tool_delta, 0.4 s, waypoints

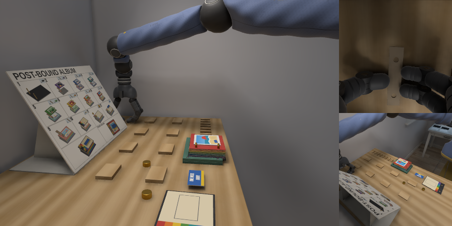R -205 294 1055, 0 100 0, 98 0 -20, 15, tips 0 -20 158, 15 17 159, -15 17 159. Base. Camera 295, 0 23 97, 100 1 0

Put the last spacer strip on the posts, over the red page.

R500500473500500500485t500503499i500498500m500498500 B500500500
